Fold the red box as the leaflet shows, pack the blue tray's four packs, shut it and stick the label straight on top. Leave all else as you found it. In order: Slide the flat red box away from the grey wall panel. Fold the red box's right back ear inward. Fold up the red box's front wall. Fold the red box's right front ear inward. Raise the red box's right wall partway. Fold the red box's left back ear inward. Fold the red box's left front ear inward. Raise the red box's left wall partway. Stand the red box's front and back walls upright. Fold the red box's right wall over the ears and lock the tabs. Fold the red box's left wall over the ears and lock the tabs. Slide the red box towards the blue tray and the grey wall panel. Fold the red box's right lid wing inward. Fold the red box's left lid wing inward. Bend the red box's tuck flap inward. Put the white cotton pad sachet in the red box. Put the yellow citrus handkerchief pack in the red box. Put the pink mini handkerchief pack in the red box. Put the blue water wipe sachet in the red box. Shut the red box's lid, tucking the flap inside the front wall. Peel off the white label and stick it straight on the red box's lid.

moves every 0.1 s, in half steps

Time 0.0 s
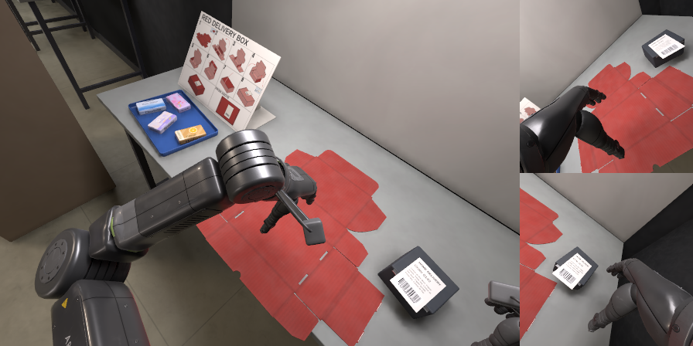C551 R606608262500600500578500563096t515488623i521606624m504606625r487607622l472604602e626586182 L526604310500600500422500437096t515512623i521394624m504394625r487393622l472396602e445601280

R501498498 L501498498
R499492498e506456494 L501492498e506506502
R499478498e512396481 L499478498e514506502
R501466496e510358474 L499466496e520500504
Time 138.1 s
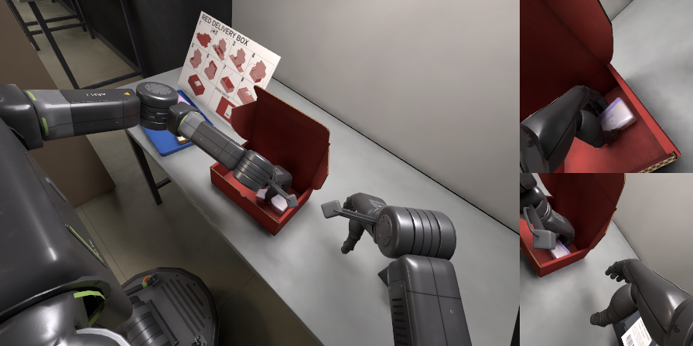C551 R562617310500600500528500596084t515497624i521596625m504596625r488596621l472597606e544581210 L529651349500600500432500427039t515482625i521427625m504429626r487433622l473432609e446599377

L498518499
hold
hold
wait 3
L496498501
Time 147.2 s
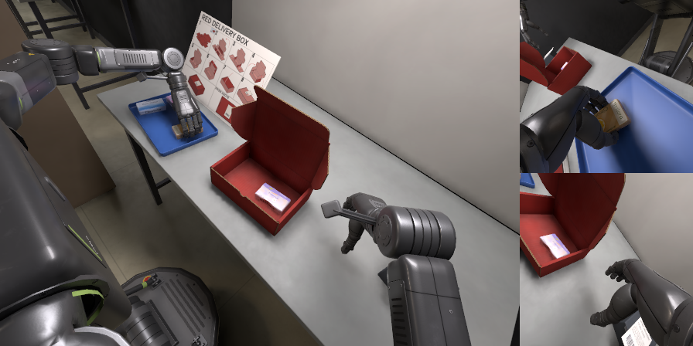C551 R562617310500600500528500596084t515497624i521596625m504596625r488596621l472597606e544581210 L450653417500600500452500588051t515485624i521420625m504419625r488422622l473419609e377591401

Lt500496500i500502500m500502500l500505500
Lt500498500i500502500r500503499l500503500
Lm500502500
L499498498l500502500
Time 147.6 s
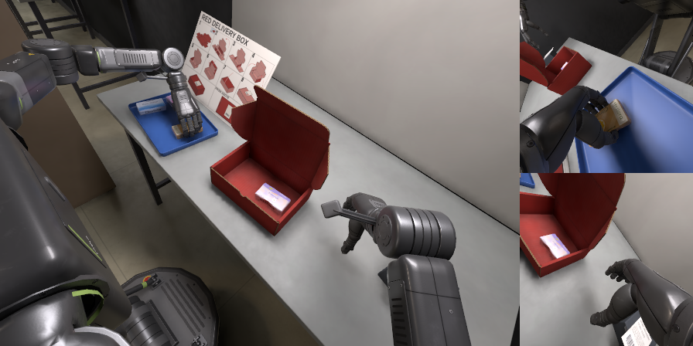C551 R562617310500600500528500596084t515497624i521596625m504596625r488596621l472597606e544581210 L450653417500600500452500588048t515484624i521421625m504421625r488425621l473423609e377591401

Lr500502500
Lm500501500
L499488498r500502500l500501500
L499472498
L506450495
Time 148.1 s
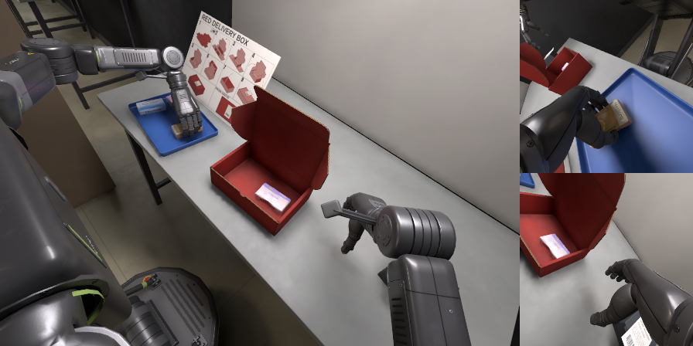C551 R562617310500600500528501596084t515497624i521596625m504596625r488596621l472597606e544581210 L450651417500600500452500588047t515484624i521421625m504422625r488426621l473425609e377590401

L514434488
L521430479
L523444478
L518464482
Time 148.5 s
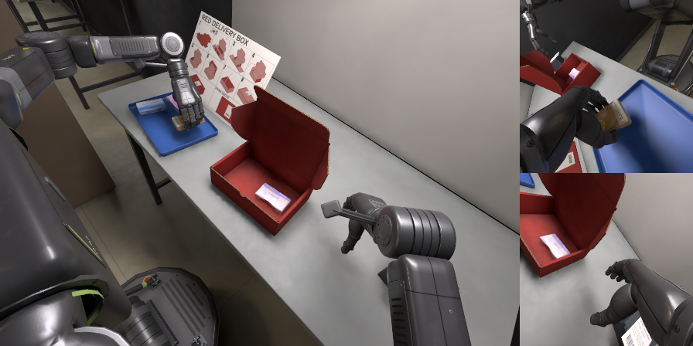C551 R562617310500600500528500596084t515497624i521596625m504596625r488596621l472597606e544581210 L453639414500600500452500588047t515484624i521421625m504422625r488426621l473425609e377587402

L509482490t500499500
hold
hold
Lr500502500
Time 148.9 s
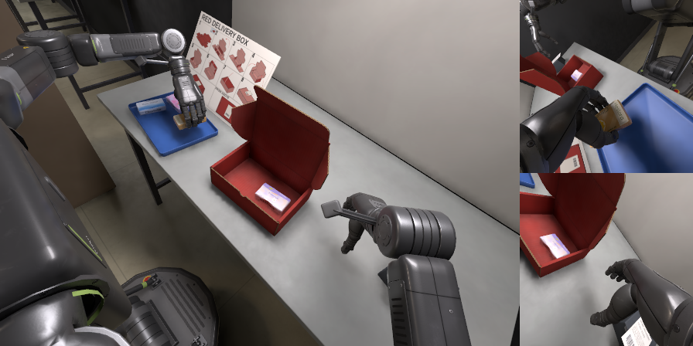C551 R562617310500600500528500596084t515497624i521596625m504596625r488596621l472597606e544581210 L454637413500600500452500588047t515484624i521421625m504422625r488426621l473425609e378586402

hold
hold
L503496490500492500500
L506494481500484500500
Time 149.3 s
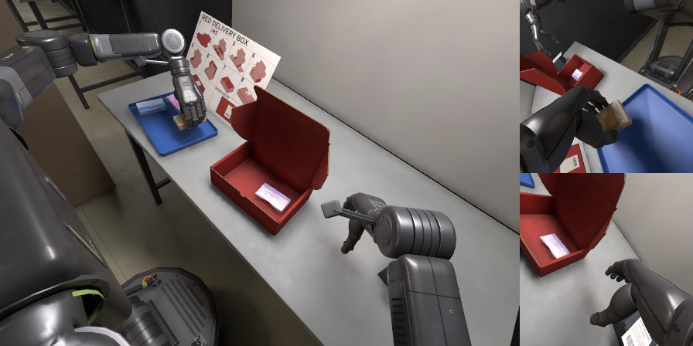C551 R562617310500600500528501596084t515497624i521596625m504596625r488596621l472597606e544581210 L455637412500600500449500586047t515484624i521421625m504422625r488427622l473425609e377587402

L507490469501472498500
L510486461501464498500e460484494
L512484455500458500500e457484491
L514484454500458500500
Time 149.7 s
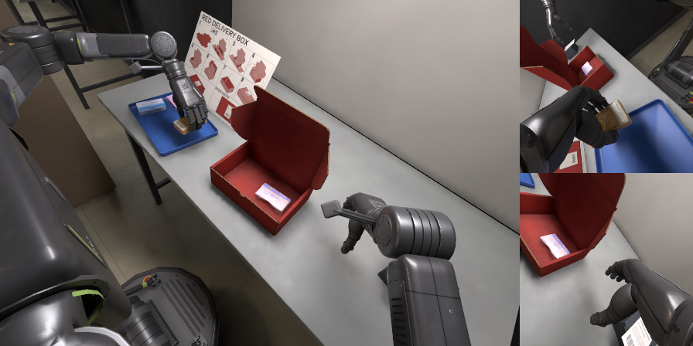C551 R562617310500600500528500596084t515497624i521596625m504596625r488596621l472597606e544581210 L457635404500600500430500571047t516484624i521421625m504422625r488427622l473425609e371584401

L514484454500456500500
L514486454500456500500
L514484454500456500500
L513484456501456498500
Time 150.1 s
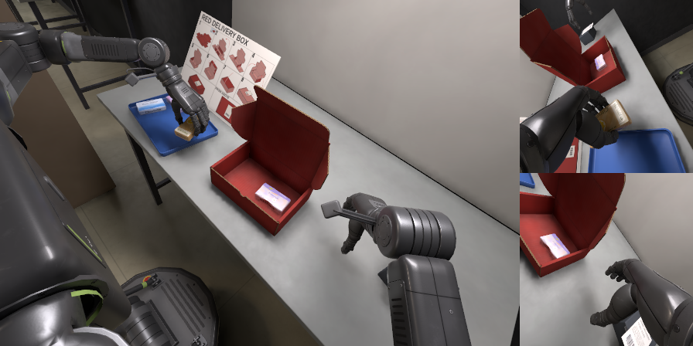C551 R562617310500600500528501596084t515497624i521596625m504596625r488596621l472597606e544581210 L460632396500600500412499548047t516484624i521421625m504422625r488427622l473425609e364583399

L513484456499456498500
L513486456498456499500
L515486457498456499500
L519488458500458500500
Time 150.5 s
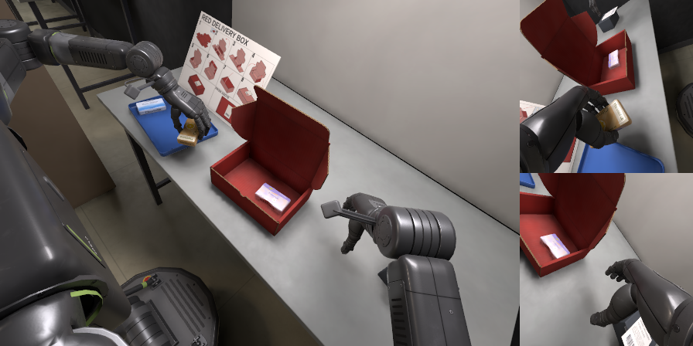C551 R562617310500600500528500596084t515497624i521596625m504596625r488596621l472597606e544581210 L463630388500600500402500521047t516484624i521421625m504422625r488427622l473425609e362581398

L524490461500456500500
L529494465500456500500
L535496469500456500500e543502515
L537498469500456500500
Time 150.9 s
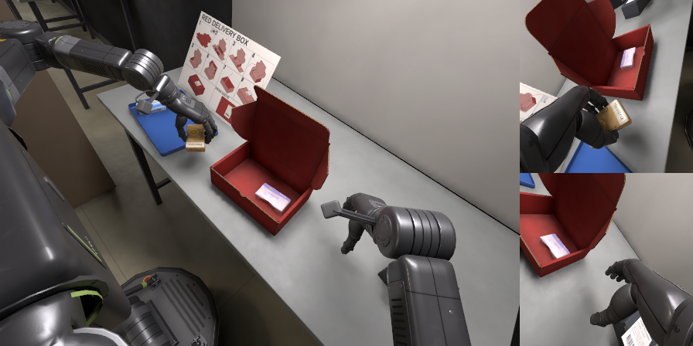C551 R562617310500600500528500596084t515497624i521596625m504596625r488596621l472597606e544581210 L468629381500600500400500492047t516484624i521421625m504422625r488427622l473425609e367582400

L536498471500456500500
L534498471500456500500
L535498469500456500500
L537498469498456499500
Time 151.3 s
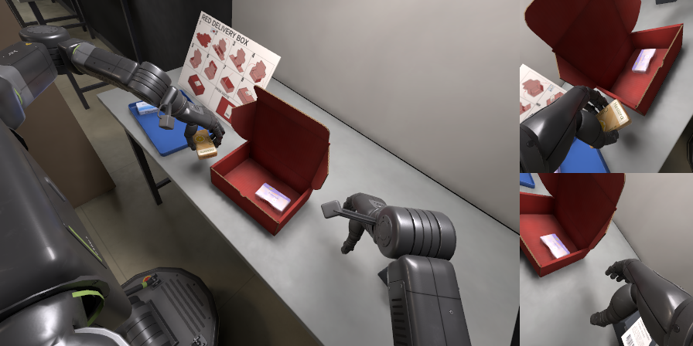C551 R562617310500600500528500596084t515497624i521596625m504596625r488596621l472597606e544581210 L475629375500600500407500463047t516484624i521421625m504422625r488427622l473425609e380584403

L537498469498456499500
L536498471500456500500
L534500471500456500500
L540500471500458500500
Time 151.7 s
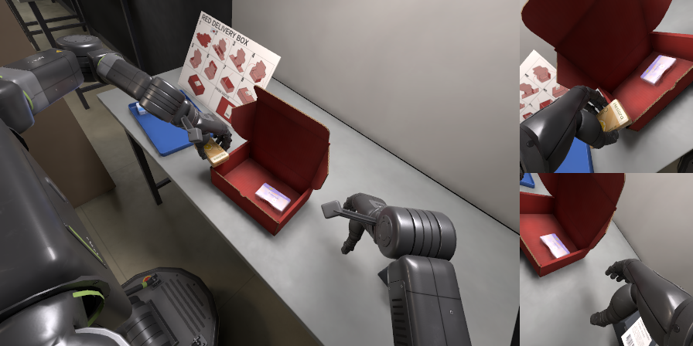C551 R562617310500600500528500596084t515497624i521596625m504596625r488596621l472597606e544581210 L483629369500600500422500438047t516484624i521421625m504422625r488427622l473425609e398587403

L563502473500464500500e611506479
L587506474502472501500e619504472
L603520483e606508468
L601538491500498500500e583518467
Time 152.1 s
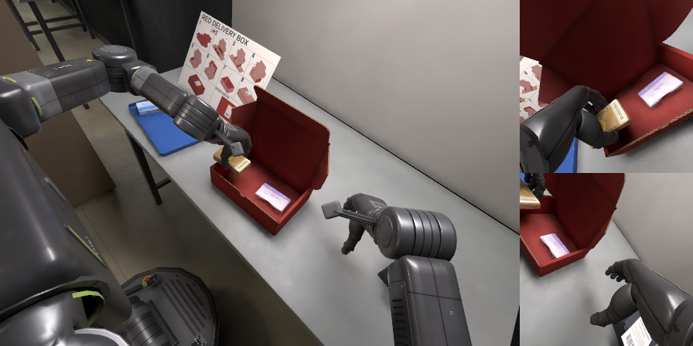C551 R562618309500600500528501596084t515497624i521596625m504596625r488596621l472597606e544581210 L500632365499600500433500426047t516484624i521421625m504422625r488427622l473425609e419589397

L576566504e548532473
L543588511e518542481
L515586511501502498500
L504568507
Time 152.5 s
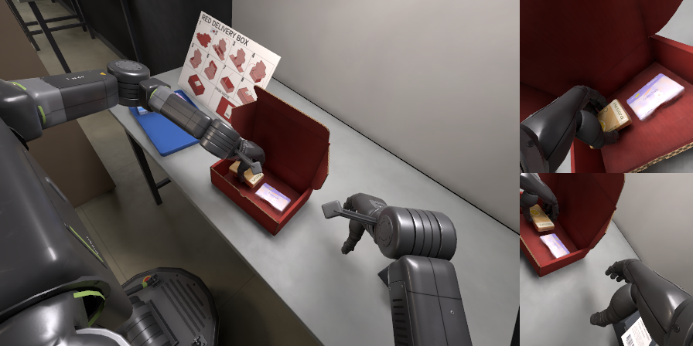C551 R562617310500600500528500596084t515497624i521596625m504596625r488596621l472597606e544581210 L509647366499600500432499427047t516484624i521421625m504422625r488427622l473425609e426595393

L499544504
L498532501
L498518501
hold
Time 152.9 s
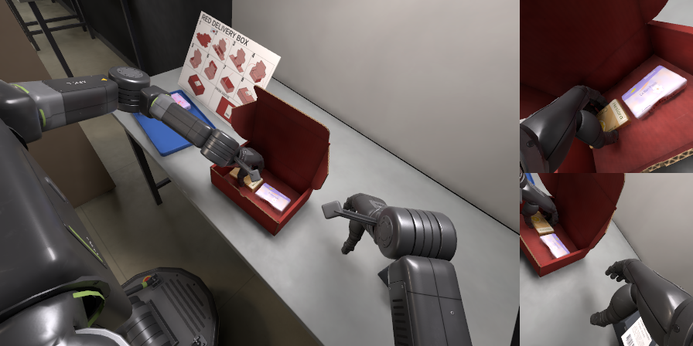C551 R562617310500600500528500596084t515497624i521596625m504596625r488596621l472597606e544581210 L509653366500600500432500427047t515484624i521421625m504422625r488427622l473425609e425599392

hold
hold
L498496499t499500500m500499500r500499500l500499500
L498492499t499506500i500495500m500494500r500492501l500492501
L497476497t500511500i500489500m500489500r500485500l500484499
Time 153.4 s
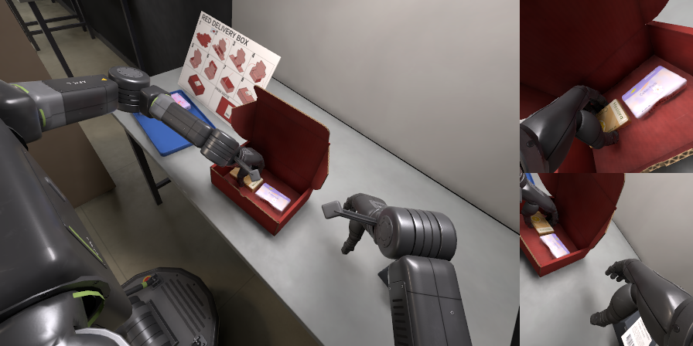C551 R562617310500600500528500596084t515497624i521596625m504596625r488596621l472597606e544581210 L509652366500600500432500427053t515487625i521419626m504419625r488422622l473420610e425599392

L494456494t500512500i500488500m500488500r500485500l500484498
L490426493r500489499e505462510
L482404490e504450514
L461402492500498500500e488450519
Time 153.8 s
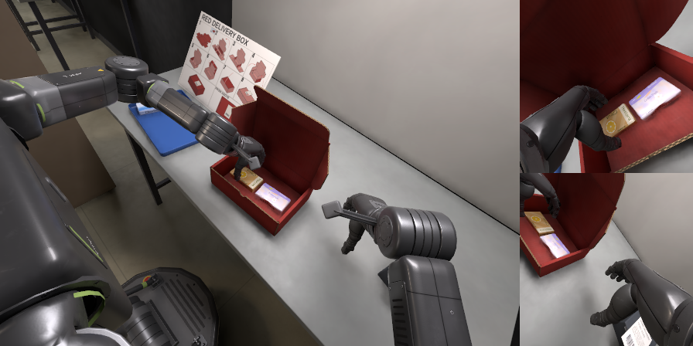C551 R562617310500600500528500596084t515497624i521596625m504596625r488596621l472597606e544581210 L507638365500600500432500427074t515497625i521409626m504409625r488409622l473407608e425593394

L432420496
L406448507500496500500
L392476519500496500500
L388492537
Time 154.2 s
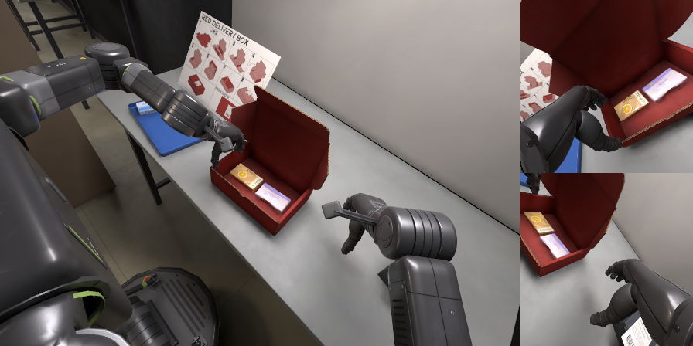C551 R562617310500600500528500596084t515497624i521596625m504596625r488596621l472597606e544581210 L489629367501600500433501425074t515498625i521409626m504409625r488408621l473407608e415588399

L394496553e375488527
L398498567499502502500e363480519
L406500574
L412504582499504502500
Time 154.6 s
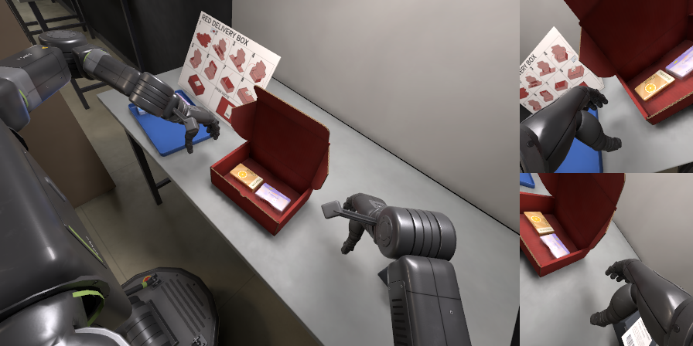C551 R562617310500600500528500596084t515497624i521596625m504596625r488596621l472597606e544581210 L471629380500600500433500426074t515498625i521409626m504409625r488408621l473407608e389586403

L421506589500504500500
L431510596500504500500
L441516599
L448518603500504500500
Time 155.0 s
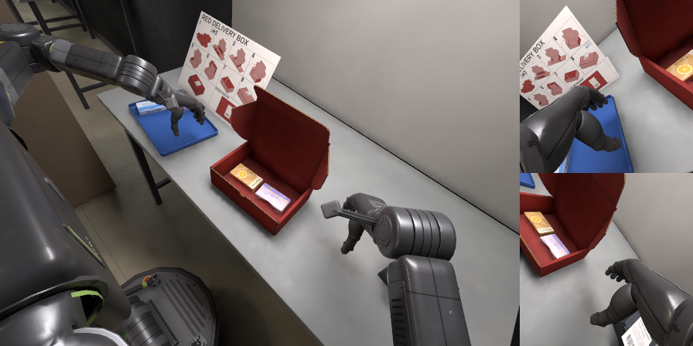C551 R562617310500600500528500596084t515497624i521596625m504596625r488596621l472597606e544581210 L458632399500600500431500428074t515498625i521409626m504409625r488408621l473407608e365583399

L451518606
L450518608
L451520606500502500500
L451520604500504500500e467488484
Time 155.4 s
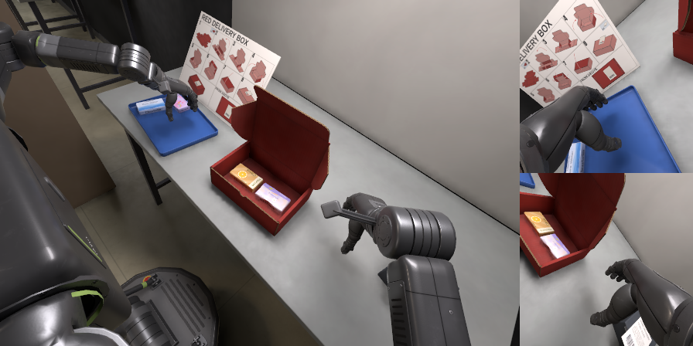C551 R562617310500600500528500596084t515497624i521596625m504596625r488596621l472597606e544581210 L449636420500600499429499429074t515498625i521409626m504409625r488408621l473407608e354581395

L451518604e478486489
L451518604502502499500
L451520604502502501500
L452518602502504501500
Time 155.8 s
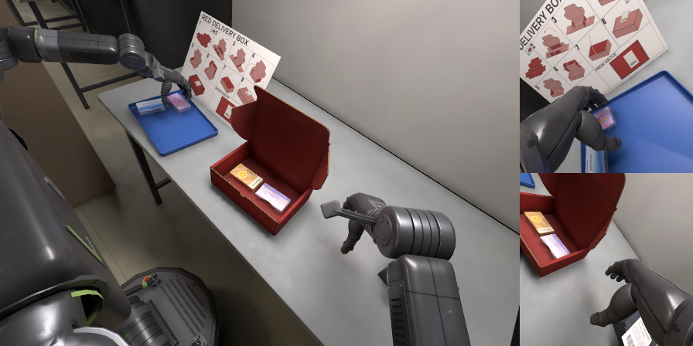C551 R562617310500600500528500596084t515497624i521596625m504596625r488596621l472597606e544581210 L440640441500600500428500431074t515498625i521409626m504409625r488408621l473407608e350580393

L455516599
L462514583
L474510559500502500500
L485504529
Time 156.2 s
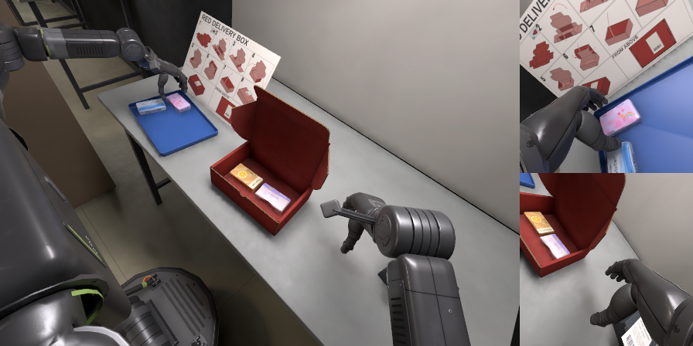C551 R562617310500600500528500596084t515497624i521596625m504596625r488596621l472597606e544581210 L433643456500600499427499432074t515498625i521409626m504409625r488408621l473407608e353581394

hold
hold
hold
L500498500
L501498498
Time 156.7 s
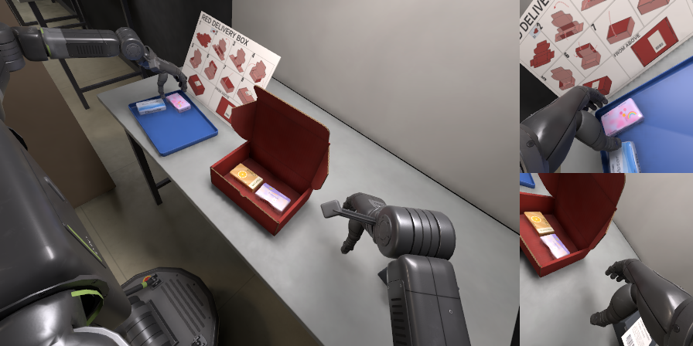C551 R562617310500600500528500596084t515497624i521596625m504596625r488596621l472597606e544581210 L433643456500600500427500432074t515498625i521409626m504409625r488408621l473407608e353581394

L512498487
L522500475
L523510472
L517520478
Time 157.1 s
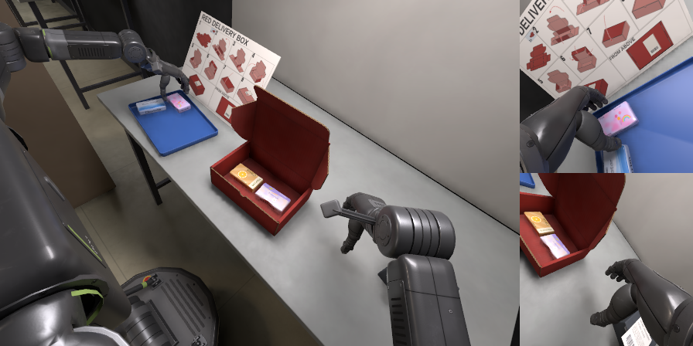C551 R562617310500600500528500596084t515497624i521596625m504596625r488596621l472597606e544581210 L436643453500600500427500432074t515498625i521409626m504409625r488408621l473407608e353581395

L507526485
L499526491
L489516488
L481506482
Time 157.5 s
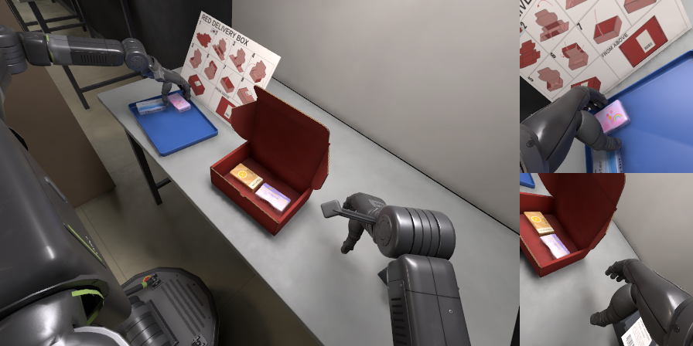C551 R562617310500600500528500596084t515497624i521596625m504596625r488596621l472597606e544581210 L436648451500600500427500432074t515498625i521409626m504409625r488408621l473407608e353583394

L475498478
L477496478
L489498488
L502500501
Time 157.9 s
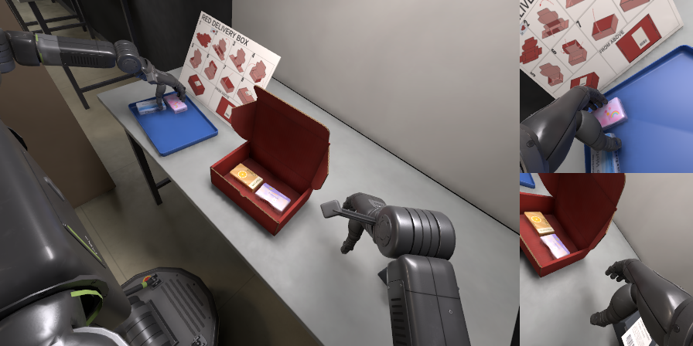C551 R562617310500600500528500596084t515497624i521596625m504596625r488596621l472597606e544581210 L432648447500600500427500432074t515498625i521409626m504409625r488408621l473407608e349581392

L512502510
L515506513
L510516507
L506524502
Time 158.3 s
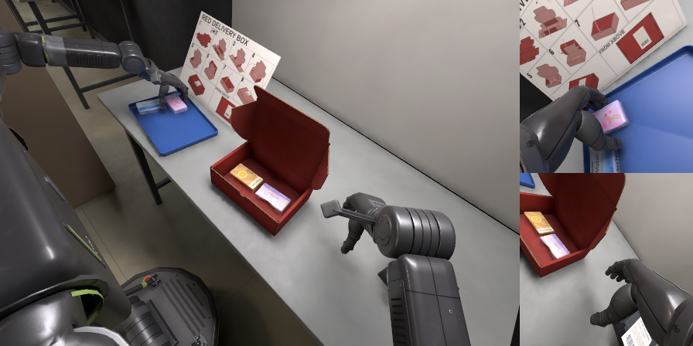C551 R562617310500600500528500596084t515497624i521596625m504596625r488596621l472597606e544581210 L435650449500600500427500432074t515498625i521409626m504409625r488408621l473407608e352583394

L498518499
hold
L500498500
hold
hold
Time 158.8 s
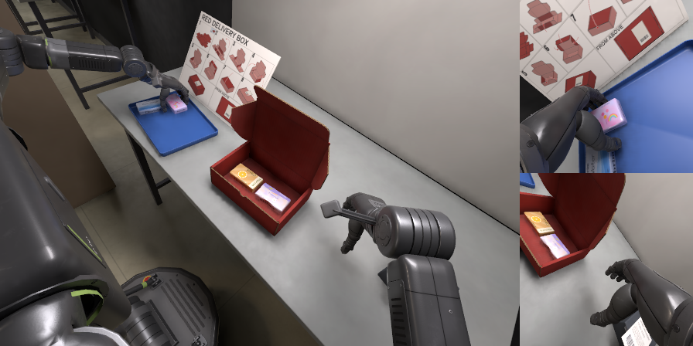C551 R562617310500600500528500596084t515497624i521596625m504596625r488596621l472597606e544581210 L434653449500600500427500432074t515498625i521409626m504409625r488408621l473407608e352583394

L501498498
Lt500498500i500502500m500503500r500503500l500502501
Lt500492500i500508500m500508500r500509500l500507501
Lt500499500i501500500m500501500r500505500l500506501
Lt500497500i500501500m500501500r500505500l500505500
Li500502500m500502500
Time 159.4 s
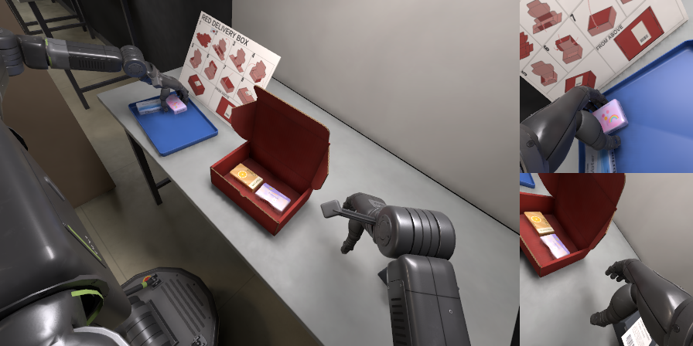C551 R562617310500600500528500596084t515497624i521596625m504596625r488596621l472597606e544581210 L435653449500600500427500432067t515494625i521411626m504412625r488415621l473414609e352583394

Lt500496500m500505500r500505500l500504500
Lt500496500i500504500m500505500
Lt500496500i500504500m500505500
Lt500496500i500504500m500503500r500501500
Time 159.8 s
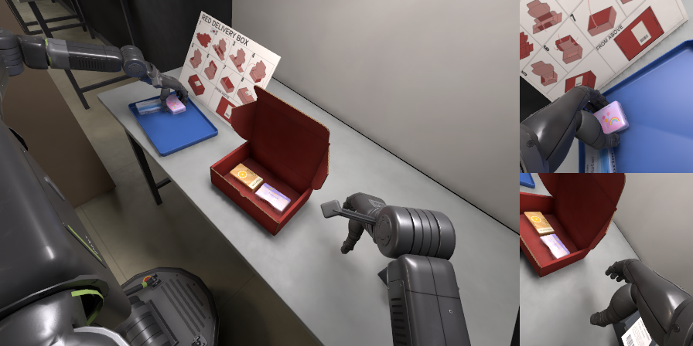C551 R562617310500600500528500596084t515497624i521596625m504596625r488596621l472597606e544581210 L435653449500600500427500432058t515490625i521417626m504418625r488419621l473417609e352583394

Li500501500m500501500r500503500l500503500
Lt500497500i500501500m500501500r500505500l500504500
Li500501500l500504500
Lt500498500m500502500r500504500
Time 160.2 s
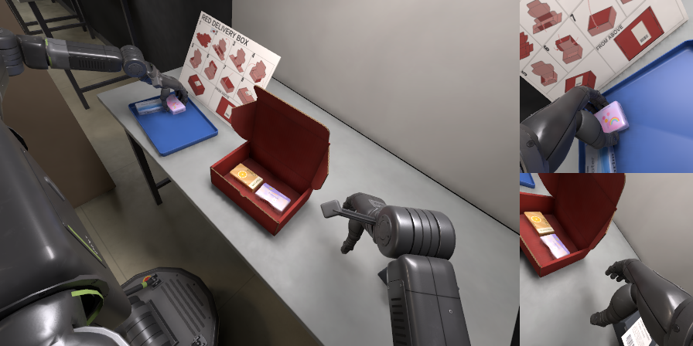C551 R562617310500600500528500596084t515497624i521596625m504596625r488596621l472597606e544581210 L435653449500600500427500432053t515487625i521419626m504420625r488422622l473421609e352583394

Lt500498500i500502500l499502500
Lt500497500
Lm500501500r500502500l500502500
Li500501500m500502500r500503500
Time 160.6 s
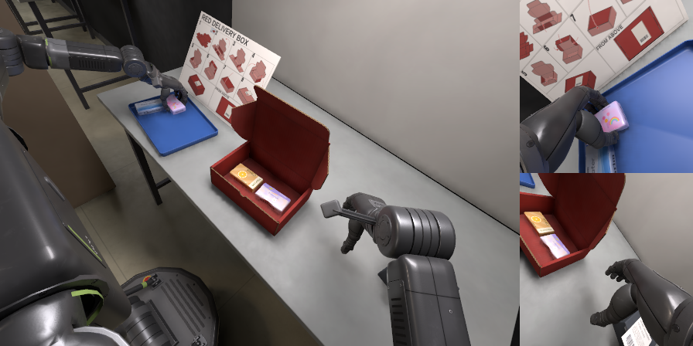C551 R562617310500600500528500596084t515497624i521596625m504596625r488596621l472597606e544581210 L435653449500600500427500432050t515486625i521420626m504421625r488424622l472423609e352583394

L500498500l500502500
Lr500503500
Li500501500
hold
Lm500501500l500501500
Lr500502500
hold
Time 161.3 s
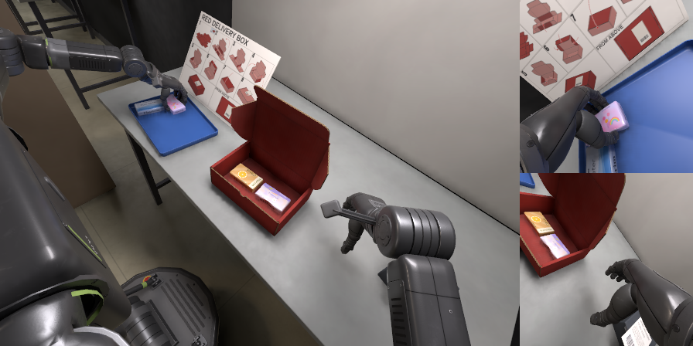C551 R562617310500600500528500596084t515497624i521596625m504596625r488596621l472597606e544581210 L435653449500600500427500432048t516486625i521422626m504423625r487426622l472426609e352583394

Li500501500
L501498498m500501500
L503498497l500501500
Lr500502499
hold
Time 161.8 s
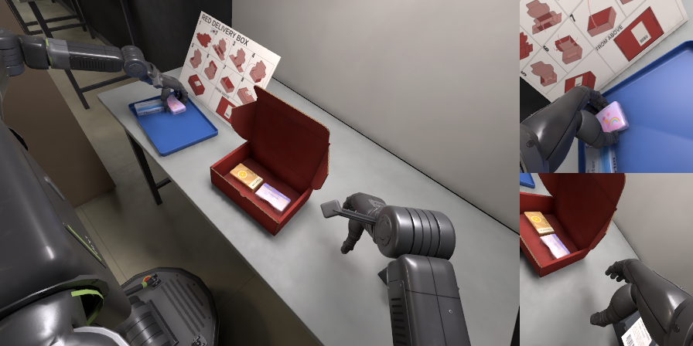C551 R562617310500600500528500596084t515497624i521596625m504596625r488596621l472597606e544581210 L435653449500600500427500432048t516486625i521422626m504424625r487427622l472426609e353583394

hold
hold
hold
L500480500
L502460499
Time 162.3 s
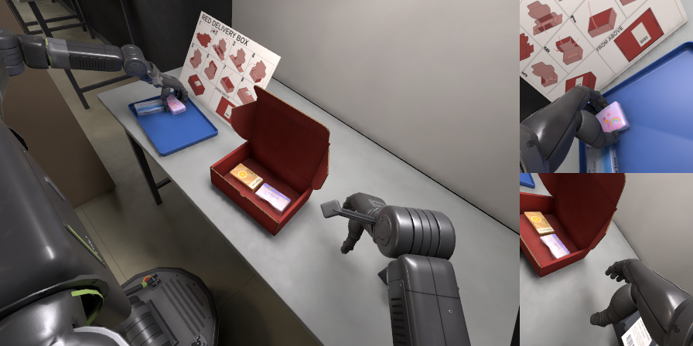C551 R562617310500600500528500596084t515497624i521596625m504596625r488596621l472597606e544581210 L435651449500600500427500432048t516486625i521422626m504424625r487427621l472426609e352583394

L509438490
L518430482
L523436480t499498500
L523452480
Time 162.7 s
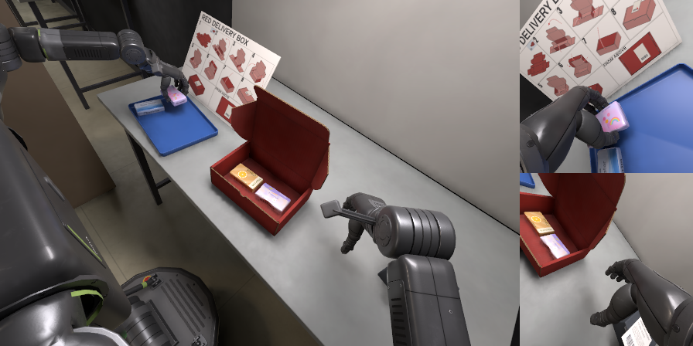C551 R562617310500600500528500596084t515497624i521596625m504596625r488596621l472597606e544581210 L438639446500600500427500432047t516485625i521422626m504424625r487427621l472426609e352581394

L515474486m500501500
L506490494r500502500
Li500501500
Ll500501500
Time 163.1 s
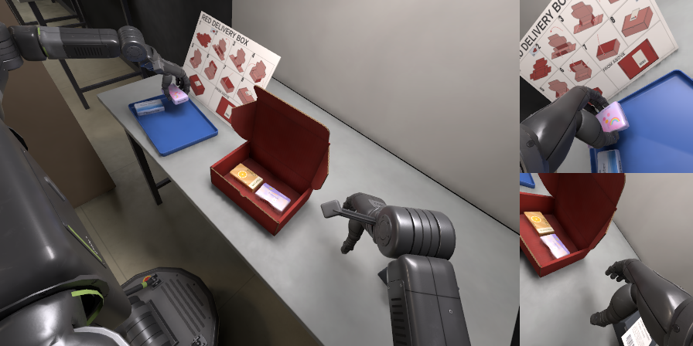C551 R562617310500600500528500596084t515497624i521596625m504596625r488596621l472597606e544581210 L440637445500600500427500432047t515485625i521423626m504424625r487428622l472426609e352581394

Lt500497500
L504496489502502501500e498492499
L512494468506506502500m500501500
L524488441509512505500r500502500
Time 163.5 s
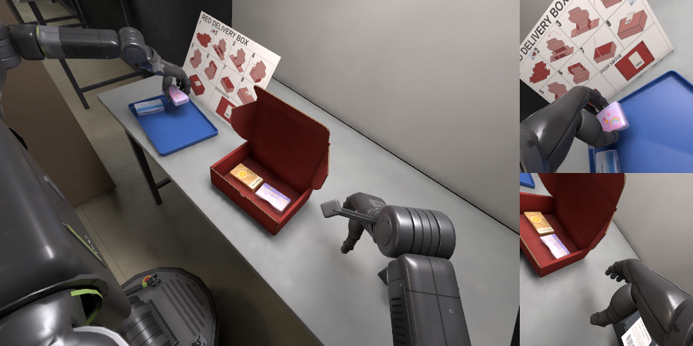C551 R562617310500600500528500596084t515497624i521596625m504596625r488596621l472597606e544581210 L441637442499600502425501434046t516484625i521423626m504424626r487428622l473427609e352580394

L535486412512518508500i500501500l500501500
L545482393516524509500m500501500
L548482385518526510500
L548484385518524510500m500501500
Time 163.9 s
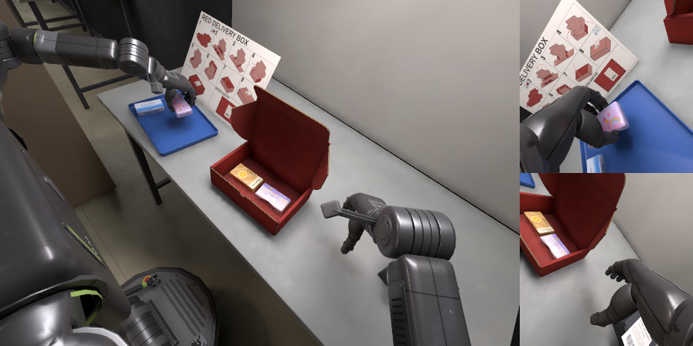C551 R562617310500600500528500596084t515497624i521596625m504596625r488596621l472597606e544581210 L449634422494599514416502446045t516484625i521424626m504425626r487429622l473428609e352580394

L548484385517524512500t499497500i500501500r500502500
L548484383517524512500m500501500e553508525
L548482385517526512500l500501500e565506528
L550484385515524511500m500502500e583508530
